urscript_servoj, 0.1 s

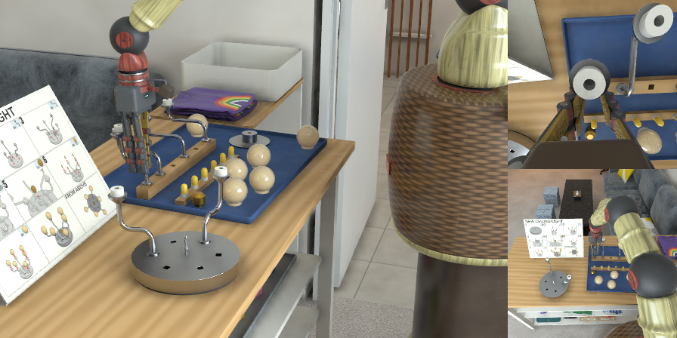R joints 4 53 20 65 1 45 15, 733 -50 944, -6 2 -100, -34 -94 0, 26. Torso joints 411. Base. Camera 436 1673 1602, 3 -93 -36, -100 -3 0
servoj([0.0782, 0.9229, 0.3512, 1.1277, 0.0189, 0.7916, 0.2571])
rq_move(205)
set_torso([0.411])
set_base([0.000, 0.000, 0.0000])

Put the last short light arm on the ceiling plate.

servoj([0.0764, 0.9262, 0.3508, 1.1253, 0.0181, 0.7927, 0.2594])
rq_move(255)
set_base([0.000, 0.000, 0.0001])
